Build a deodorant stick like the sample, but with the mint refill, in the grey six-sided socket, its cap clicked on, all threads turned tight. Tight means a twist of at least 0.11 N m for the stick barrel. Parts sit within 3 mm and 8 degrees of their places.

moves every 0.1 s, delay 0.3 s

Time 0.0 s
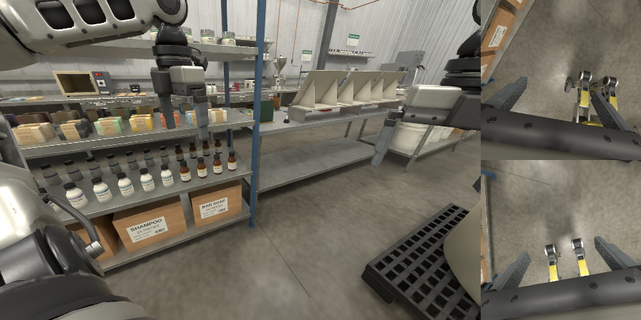C528 R573538304500600500580500439110e591495235 L469532339500600500580500439110e411497301

hold
R504500495
R510501486
R518501475
R526501465
R531502459e525502458
R532502457e522504456
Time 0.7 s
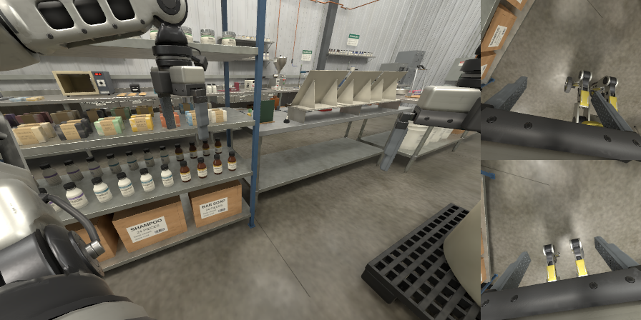C528 R576539300500600500580500440110e594495233 L469532339500600500580500439110e411497301

R531501457e520507456
R532502457e517510457
R532502457e514512458
R531502458e512515459
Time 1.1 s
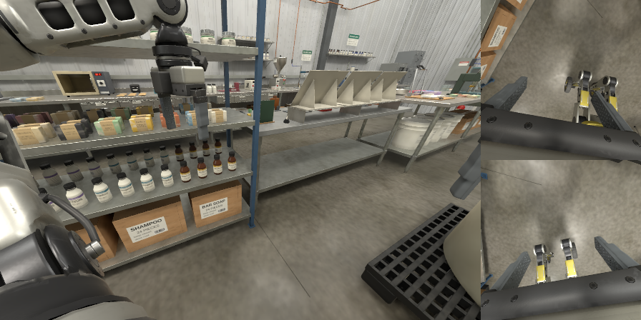C528 R590539282500600501580500440110e604497215 L469532339500600500580500439110e411497301

R526502464e508513466
R520501473
R511500485
R504500495
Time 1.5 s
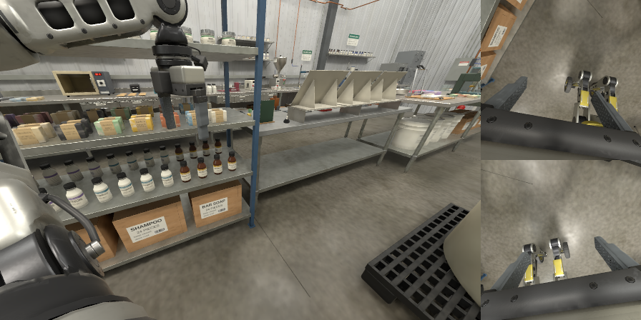C528 R604540264500600501580500439110e611502196 L469532339500600500580500439110e411497301

hold
R500500500
hold
R500498500 L500498500
R500492500e500492500 L500492500e500492500
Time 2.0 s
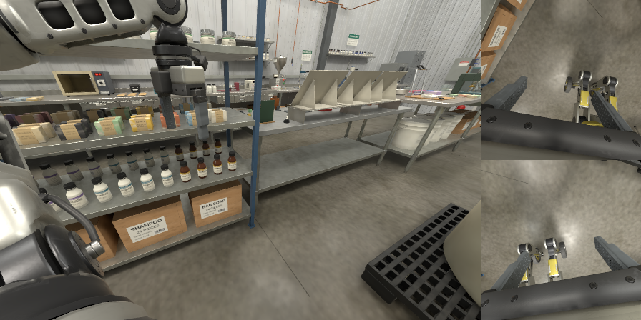C528 R608540258500600500580500440110e613505189 L469532339500600500580500439110e411497301

R500485500e500484500 L500485500e500484500
R500479500e500479500 L500479500e500479500
R500474500e499478501 L500475500e501477499
R500476500e499478501 L500476500e501478499
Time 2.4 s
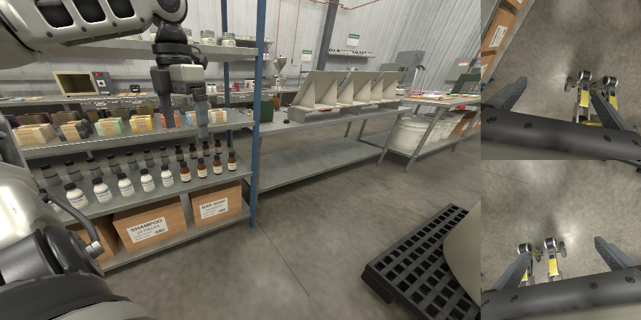C528 R608540258500600500580500439110e612506189 L469531338500600500580500439110e411497301

R500479500e500480501 L500478500e500480500
R500480500e500480500 L500480500e500480500
R500481500e500480500 L500482500e500481500
R500481500e500481500 L500481500e500481500
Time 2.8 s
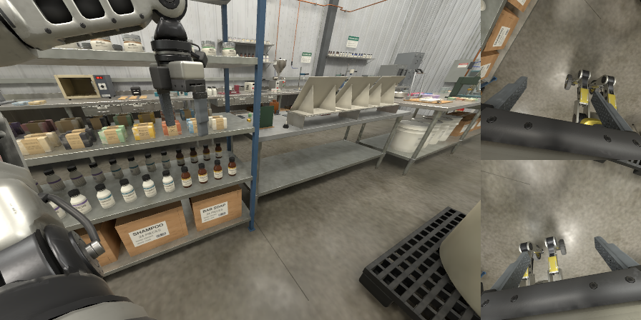C528 R608539258500600500580500439110e612506189 L469530339500600500580500439110e411497301

R500481501e500481500 L500481500e500481500
R500482501e500481500 L500481500e500481500
R500482500e500481500 L500482500e500481501
R500486500e501482499 L500486500e498483501
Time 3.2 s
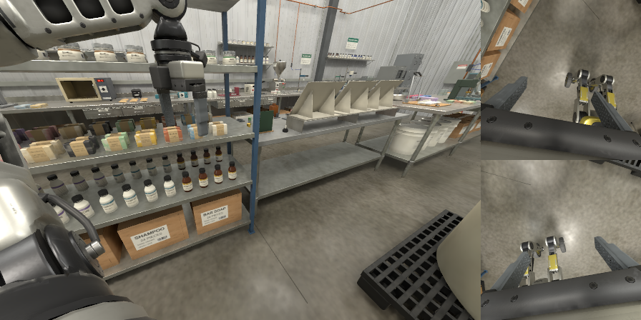C528 R608538258500600500580500439110e612506189 L469530339500600500580500439110e411497301

R500493500e501489499 L500493500e498489501
Le499497501
L500500500
hold
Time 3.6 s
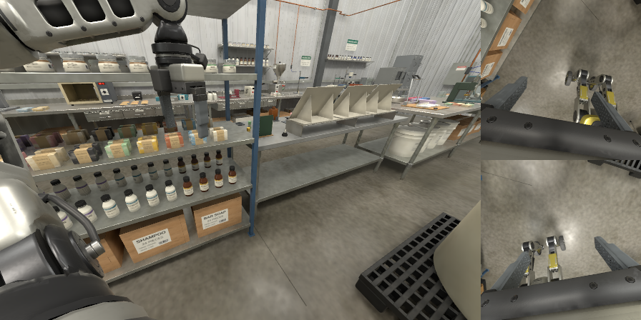C528 R608540258500600500580500440110e612506189 L469532339500600500580500439110e411497301

hold
hold
L499501501500499500500
L497503502500496500500
L494507502500493500500
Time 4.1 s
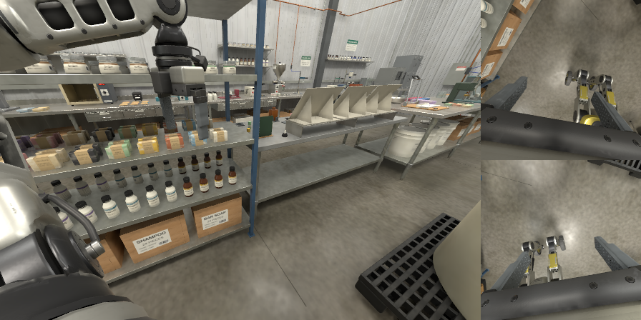C528 R608541258500600500580500439110e612505189 L469532338500600500580500439110e410497301

L491511503499491500500
L489514505499488500500e491514503
L488518506499485500500e490518504
L487523505498482500500e489521504
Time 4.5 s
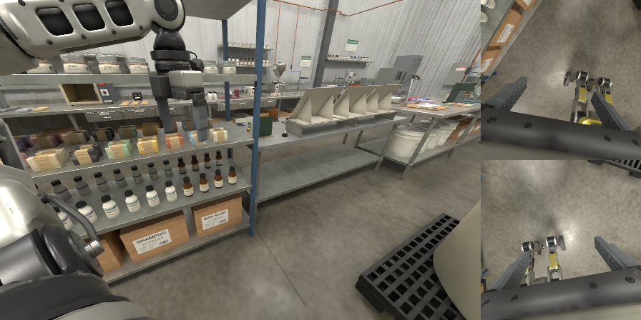C528 R608541258500600500580500439110e612505189 L467534339500600500584500446110e409498301

L488526504497480500500e488524505
L489530504497479500500e488528506
L492535504497478499500e489534507
L496538502496477499500e491538508
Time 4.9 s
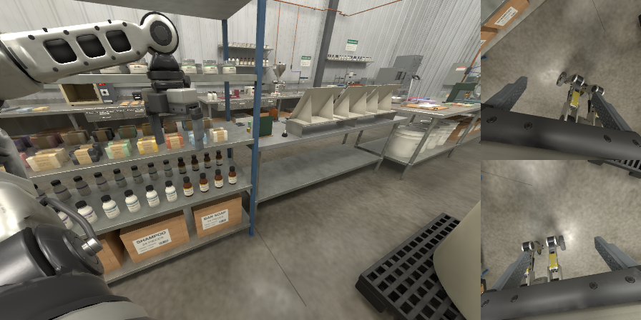C528 R608540258500600500580500439110e612505189 L461543341500600497595499468110e405505302

L502540500495478499500e495539510
L510541498495480498500e498543511
L520540496494483496500e504544514
L529536495493487495500e510544517
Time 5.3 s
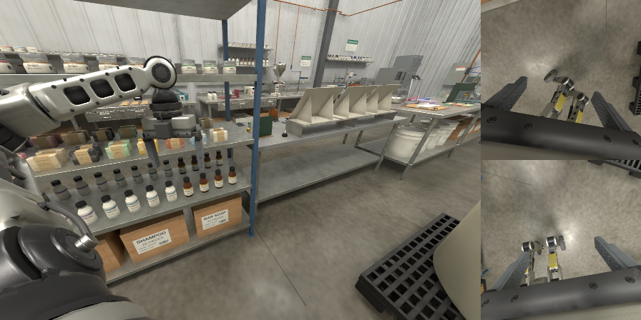C528 R608541258500600500580500439110e613505189 L459559343504600492600496502110e400520306

L537532492492491495500e517543519
L546527490493494494500e525540521
L554521487494498494500e533537523
L559515483494502495500e539529524
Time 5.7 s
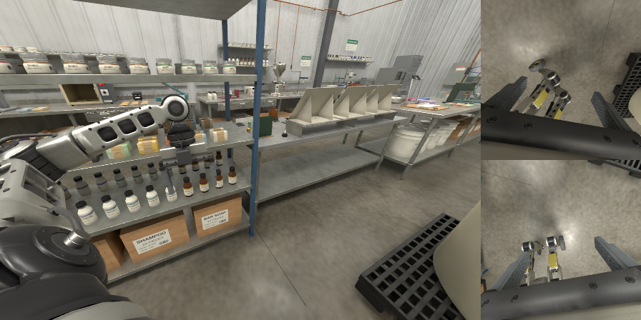C528 R608541258500600500580500440110e613506189 L469576341513598484596492526110e402540312

L562509480496504496500e544522524
L563505476498505497500e551513524
L562500472500507499500e553506522
L558496470503508501500e556498520
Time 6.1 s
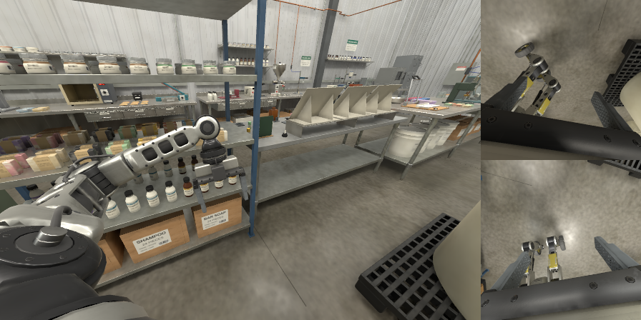C528 R608541258500600500580500439110e613505189 L493584334520595475595487528110e416556322

L553495468506508502500e557491516
L548494467508508503500e556484512
L543493467510508503500e553477508
L537494469513507503500e552473503
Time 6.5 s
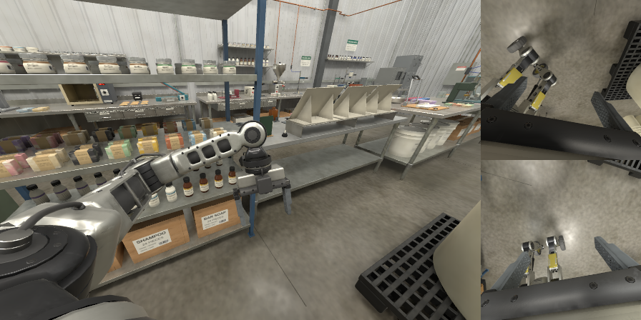C528 R608540258500600500580500439110e612505189 L520584322516595475598488517110e440558332

L531495472514506503500e547471499
L525496475515506503500e544470495
L521497479516505503500e541470491
L517497482516504502500e537470488
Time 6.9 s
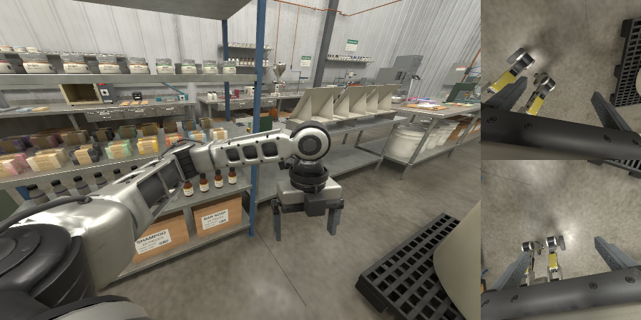C528 R608541258500600500580500439110e612505189 L538582308509599490600492504110e465549336

L514498487515503502500e531470487
L511499491515503502500e527474486
R500500500 L509499494514502501500e522476486
L507499495512501500500e517478487
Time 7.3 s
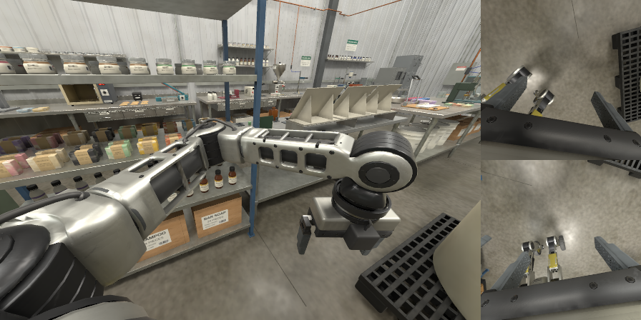C528 R608541258500600500580500440110e612505189 L547581299504599514600496495110e483536332

L506499497510501500500e514482488
L504499499509501500500e511487490
L503499500507501500500e508489492
L502499500504501500500
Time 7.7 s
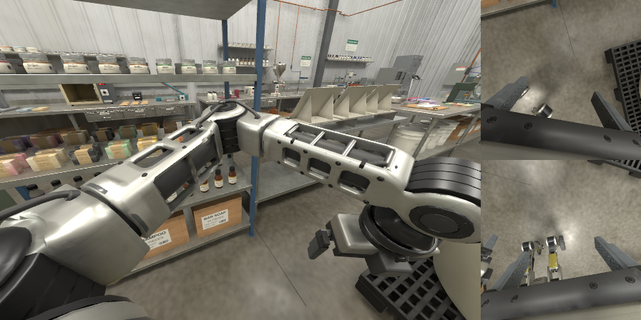C528 R608540258500600500580500439110e612505189 L550580297503594534600499493110e494525326

hold
hold
hold
B501500500
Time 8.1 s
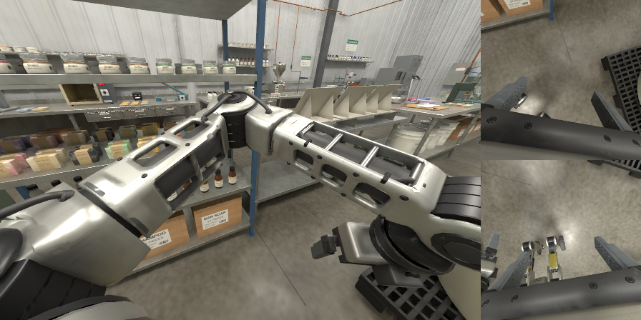C528 R608540258500600500580500440110e612505189 L552580297504591542600500491110e497520323

B506500501
B512500503
B519500504
B525500505
B530500506
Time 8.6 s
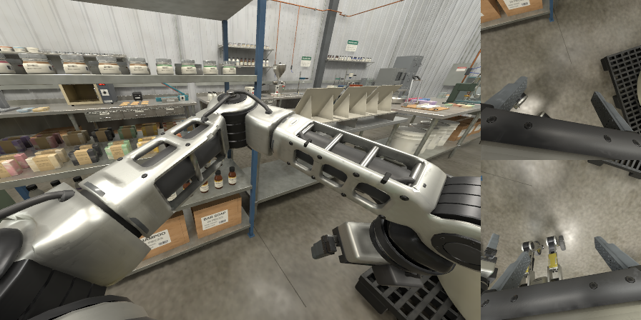C528 R608540258500600500580500439110e612505188 L552580297504591542600500491110e497520322

B536500508
B542501509
B547501509
B551500510
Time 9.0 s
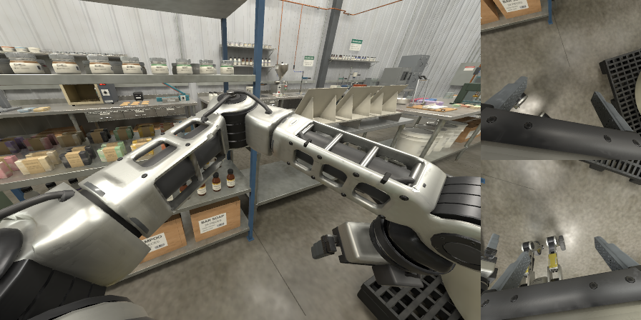C528 R608540258500600500580500439110e611505187 L552580297504591542600500491110e497520321

B555500512
B559501513
B562501513
B565501513
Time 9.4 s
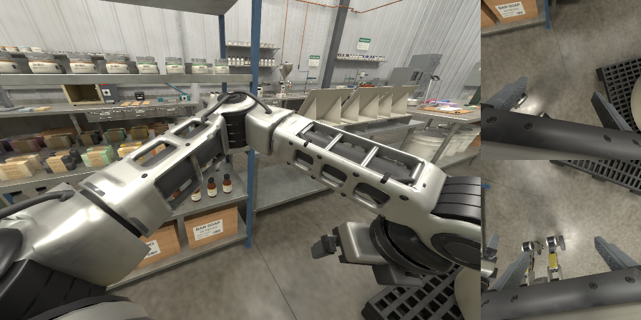C528 R608540258500600500580500439110e610505186 L552580297504591542600500491110e496520320

B568501514
B570501515
B571501515
B572501515
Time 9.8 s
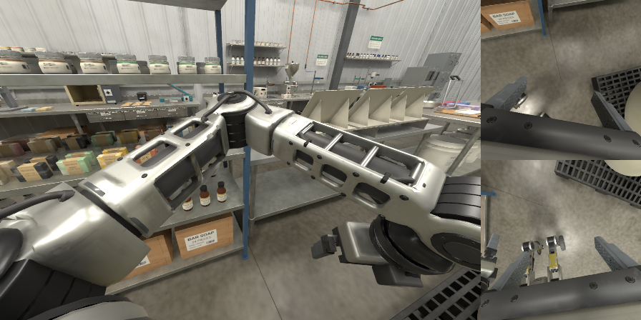C528 R608540258500600500580500439110e610505185 L552580297504591542600500491110e496520320

B572501515
B572501515
B571501514
B569501514
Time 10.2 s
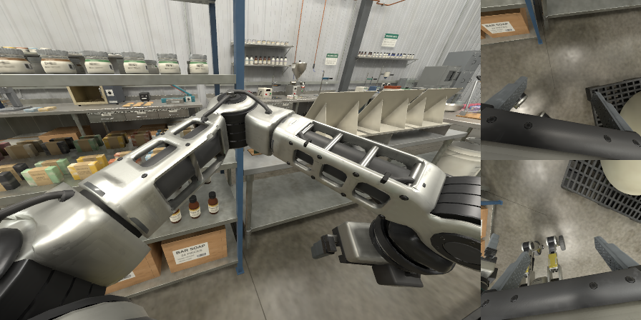C528 R608540258500600500580500439110e610505185 L552580297504591542600500491110e496520319

B567501514
B565500514
B562500513
B559501512
